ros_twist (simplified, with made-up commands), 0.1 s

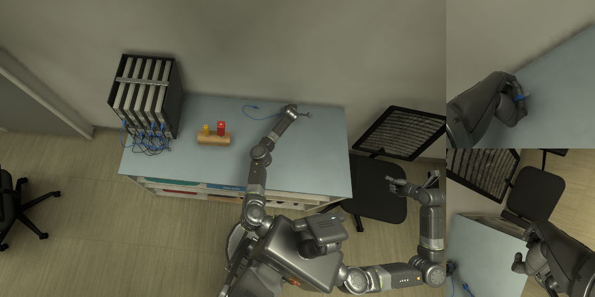R 578 -234 211, 15 83 -54, 37 -55 -75, 18, tips 17 24 106, 17 70 108, 6 44 74, -10 40 67, -21 39 60. L 772 301 5, 8 -19 -98, -93 -38 0, 0, tips 18 -35 106, 21 -56 108, 7 -44 69, -10 -41 61, -21 -40 55. Base. Camera -91 288 1354, 30 19 -93, 54 -84 1

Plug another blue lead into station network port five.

right_twist: {linear: {x: -0.003, y: -0.002, z: 0.002}, angular: {x: 0.00, y: 0.00, z: 0.00}}
right_gripper: {position: 0.018}
right_thumb: {thumb_x: 0.000, thumb_y: 0.000, thumb_z: 0.000}
right_index: {index_x: 0.000, index_y: 0.000, index_z: 0.000}
right_middle: {middle_x: 0.000, middle_y: 0.000, middle_z: 0.000}
right_ring: {ring_x: 0.000, ring_y: 0.000, ring_z: 0.000}
right_little: {little_x: 0.000, little_y: 0.000, little_z: 0.000}
left_twist: {linear: {x: -0.031, y: 0.095, z: 0.193}, angular: {x: -0.06, y: -0.31, z: -0.10}}
left_gripper: {position: 0.000}
left_thumb: {thumb_x: 0.000, thumb_y: 0.000, thumb_z: 0.000}
left_index: {index_x: 0.000, index_y: 0.000, index_z: 0.000}
left_middle: {middle_x: 0.000, middle_y: -0.001, middle_z: -0.019}
left_ring: {ring_x: 0.000, ring_y: 0.000, ring_z: 0.000}
left_little: {little_x: -0.002, little_y: 0.000, little_z: -0.011}
cmd_vel: {linear: {x: 0.000, y: 0.000}, angular: {z: 0.00}}
